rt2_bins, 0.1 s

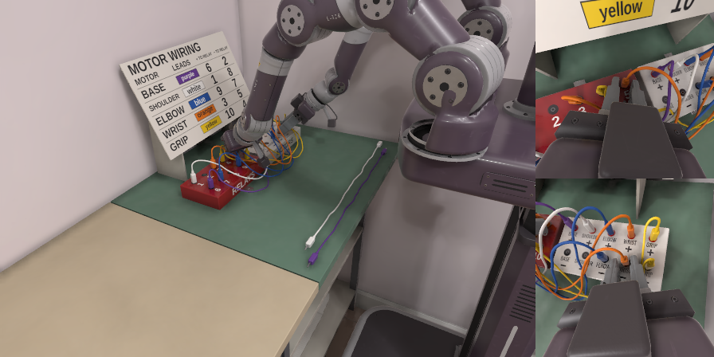R 558 -168 59, 68 23 -69, 34 -94 1, 22. L 615 36 61, 64 -35 -68, -48 -88 1, 21. Base. Camera 17 814 565, 45 -72 -53, -86 -50 -4

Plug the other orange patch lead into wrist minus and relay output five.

0 118 125 139 125 130 130 196 118 133 139 131 130 126 196 128 128 128
